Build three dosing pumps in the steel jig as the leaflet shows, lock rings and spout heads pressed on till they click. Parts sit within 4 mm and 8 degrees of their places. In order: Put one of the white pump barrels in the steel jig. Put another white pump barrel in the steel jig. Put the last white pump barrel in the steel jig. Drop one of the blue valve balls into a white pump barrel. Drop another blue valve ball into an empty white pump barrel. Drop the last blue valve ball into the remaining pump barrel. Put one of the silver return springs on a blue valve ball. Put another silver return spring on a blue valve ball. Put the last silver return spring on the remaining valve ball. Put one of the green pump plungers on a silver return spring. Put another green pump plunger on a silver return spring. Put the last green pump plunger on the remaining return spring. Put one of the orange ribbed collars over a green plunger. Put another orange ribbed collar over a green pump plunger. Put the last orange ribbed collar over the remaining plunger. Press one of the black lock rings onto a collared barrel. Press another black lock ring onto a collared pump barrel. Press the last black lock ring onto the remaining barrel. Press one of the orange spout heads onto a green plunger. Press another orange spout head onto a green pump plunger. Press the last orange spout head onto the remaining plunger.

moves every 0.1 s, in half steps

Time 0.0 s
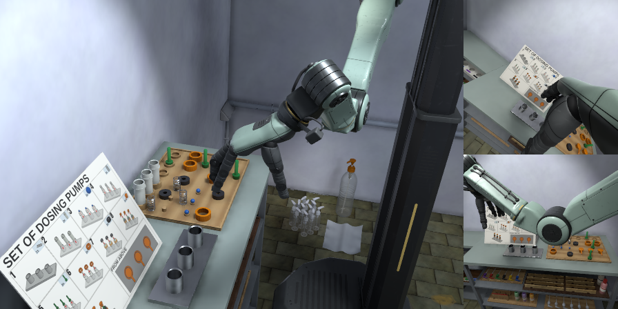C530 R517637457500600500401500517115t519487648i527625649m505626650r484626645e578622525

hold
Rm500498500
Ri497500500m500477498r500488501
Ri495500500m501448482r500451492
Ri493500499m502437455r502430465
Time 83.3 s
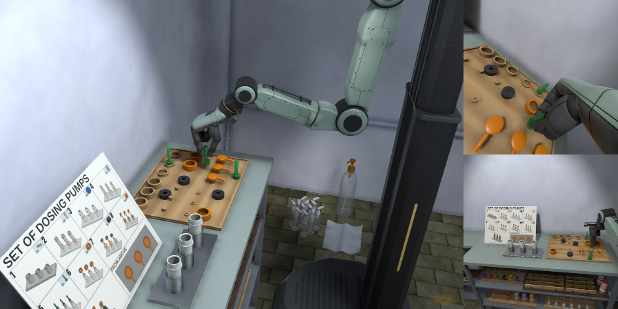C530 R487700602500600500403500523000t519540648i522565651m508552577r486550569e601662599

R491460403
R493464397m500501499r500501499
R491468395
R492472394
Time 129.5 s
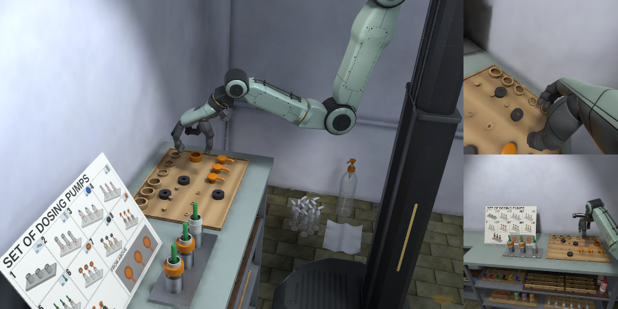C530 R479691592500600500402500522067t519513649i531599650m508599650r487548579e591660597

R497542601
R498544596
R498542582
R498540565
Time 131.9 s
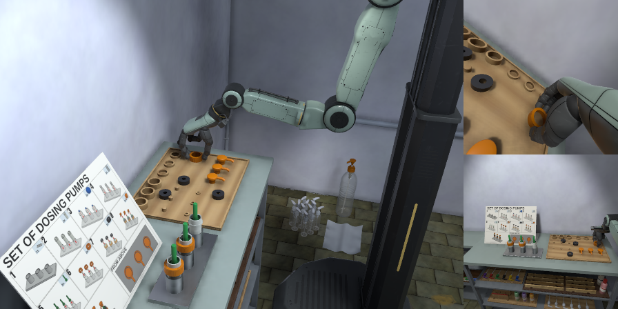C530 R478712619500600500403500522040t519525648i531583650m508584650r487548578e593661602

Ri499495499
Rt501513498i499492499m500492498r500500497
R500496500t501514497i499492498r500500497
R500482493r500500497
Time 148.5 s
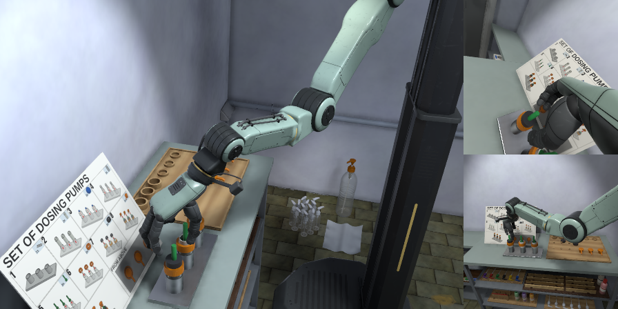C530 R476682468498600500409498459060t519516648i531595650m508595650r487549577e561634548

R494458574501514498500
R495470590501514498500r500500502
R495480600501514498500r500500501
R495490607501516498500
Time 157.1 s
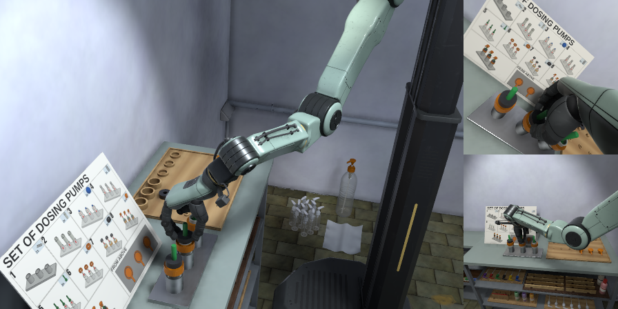C530 R481691485501600502403500523031t520529649i531579650m508579650r487551567e567637548

R500508500t502535488i498483495m499483493
R500510500t502536488
R502514501t503536488i497482495m500482493
R502520501
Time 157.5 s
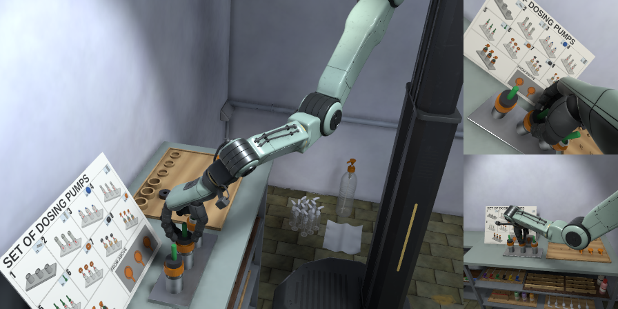C530 R481692485500600501403500523029t519531648i531579649m507578650r487551568e567637548

R502524501
R502530501
R502534501
R500532503
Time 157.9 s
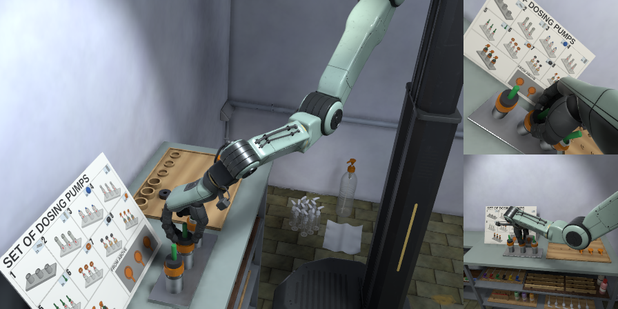C530 R481693485499600501403499523028t519530649i531578650m507577649r487551568e566636547

hold
hold
hold
R502522501t502519495i499492498m500491497
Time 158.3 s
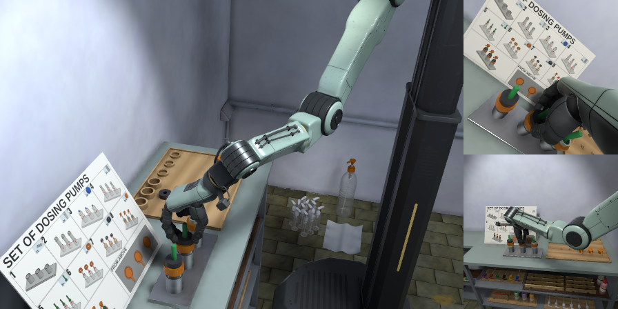C530 R481693485499600501403499523028t519530649i531577650m507577649r487551568e566636548

R502514501t501500500i500500501m500499500
R502508501t500499500i500501500m500501500
R502502501
R502498501t500501499i500501499m500501500
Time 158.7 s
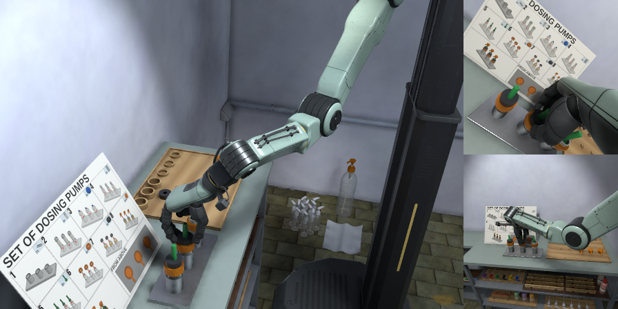C530 R481693485500600501403500523032t519527649i532579650m507578649r487551568e567637548

Rt500500499m500501500
Rt500496500i499505500m500505500
R500496500t500493500i499510500m500511500r500498505
R500476503500494500500t500492500i499512500m501513500r500499506
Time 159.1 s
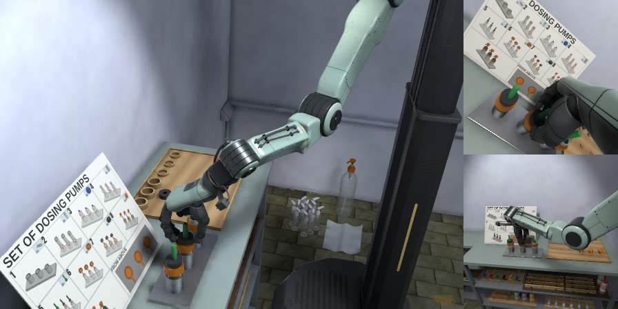C530 R481692485501600502403500523042t519524648i531585650m507584649r487551569e567637548

R498456506500484500500t500492500i500511500m501512500r500499506
R494442518500476500500t500495500r500499506
R492438531500468500500r500499505
R487446550500464500500r500499504
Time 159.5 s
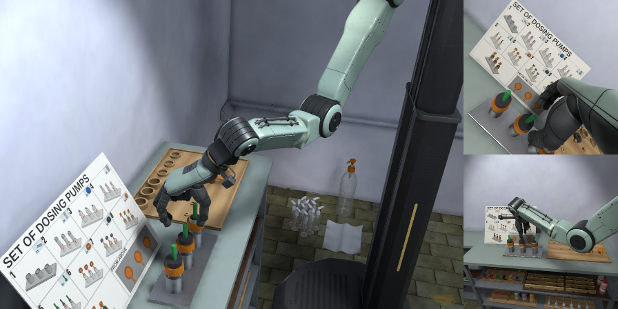C530 R480681489500600502400500505061t519516648i531595650m508596649r487549578e568641553

R480460562500464497500
R477476570500466497500t500501500
R478488573500466500500
R478498575500464500500
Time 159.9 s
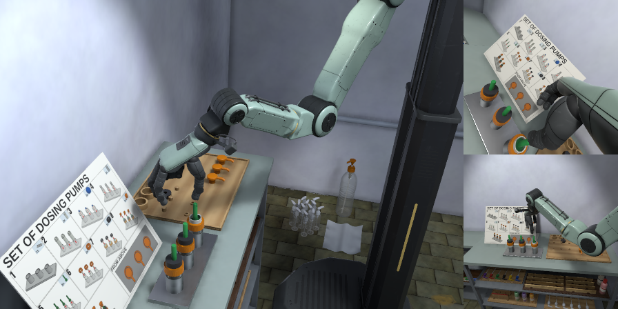C530 R475674504500600502402500478060t519517648i531595650m508596649r487548579e567646565

R478504575498464499500
R478510575498466499500
R478516575500466500500
R478518573500464500500
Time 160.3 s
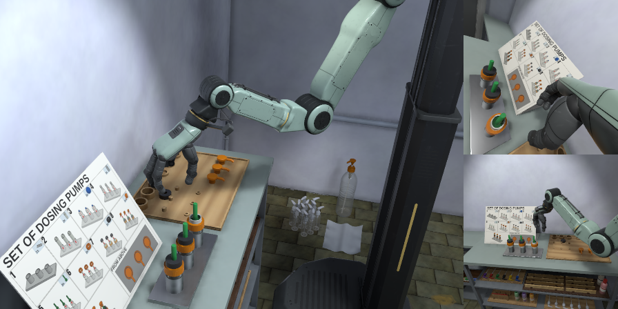C530 R471676520499600501412500452060t519517648i531595650m508596649r487548579e566649576

R478522573500464500500
R479526571500464500500
R479530571500466497500
R480534569500466497500
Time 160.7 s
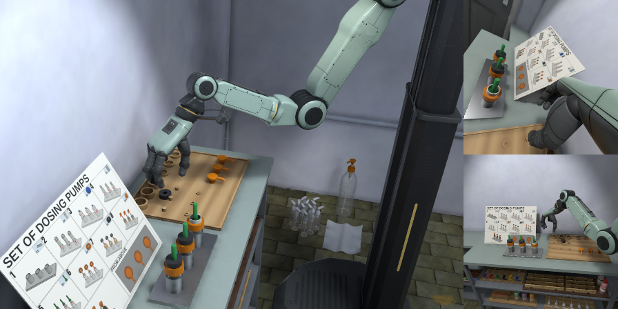C530 R466682536500600501429500430060t519517648i531595650m508596649r487548579e563649585

R481536568500464500500
R481540565500464500500
R480542562500466500500
R483548559500466500500
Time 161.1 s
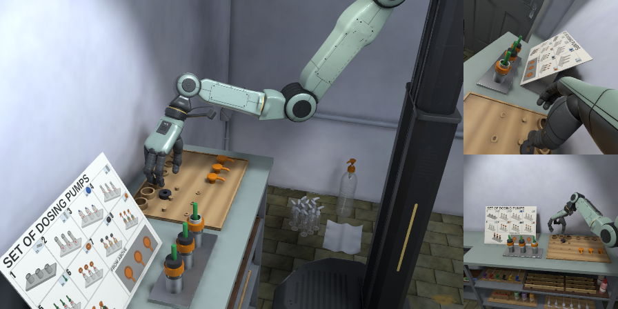C530 R462691550500600500450500413060t519517648i531595650m508596649r487548579e557647591

R483552554500464500500
R488556545500466500500
R490558535500470500500
R495548521500482500500
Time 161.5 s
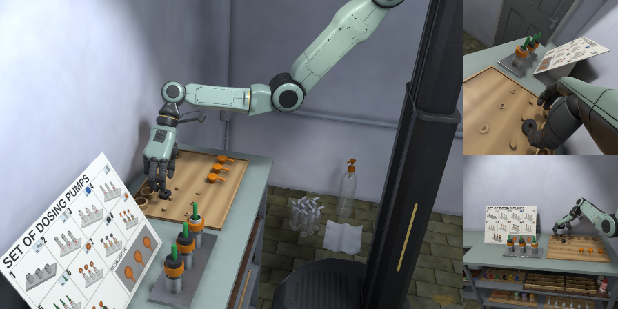C530 R459703560500600500474500403060t519517648i531595650m508596649r487548579e548641596

R496532509500494500500
R499516502
hold
R502500501502500501500
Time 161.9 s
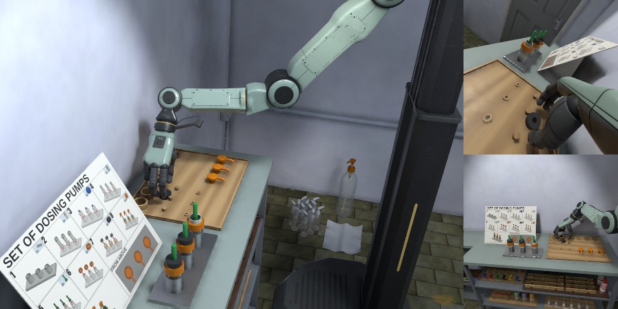C530 R459708562500600500477500403060t519517648i531595650m508596649r487548579e545639596

hold
R500502500t500502500i500498500m500499500
R498510499t500505500i500495500m500496500
R500520500
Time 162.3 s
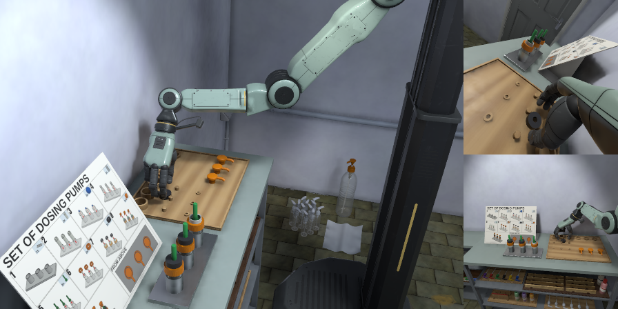C530 R459708562500600500477500403058t519518648i531594650m508596649r487548579e546639596

R500520500t500504500i500495500m500496500
R500516500t500503500i500496500m500496500
R500510500t500503500i500496500m500496500
R500506500t500503500i500496500m500496500
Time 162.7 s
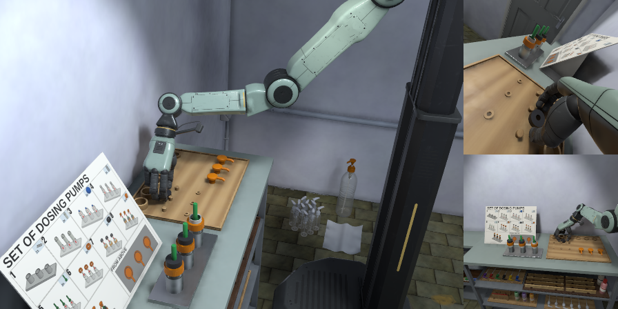C530 R459712562500600500477500403046t519523648i531587650m508589649r487548579e545638596

R500504500t500503500i500496500m500496500
Rt500503500i500496500m500496500
Rt500503500i500496500m500496500
Rt500504500i500496500m500496500
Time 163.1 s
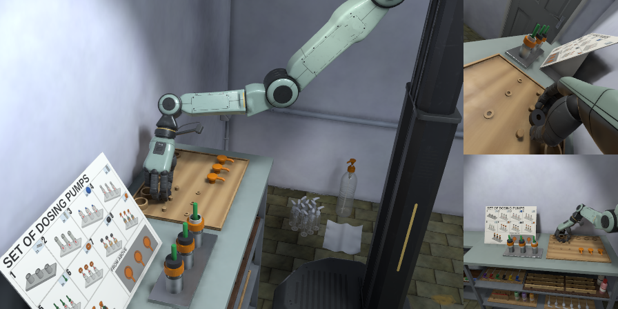C530 R458713562500600500477500403038t519527648i531582650m508584649r487548579e545638596

Ri500496500m500496500
Rt500504500i500496500m500496500
Rt500499500i500501500m500496501
Rm500496501
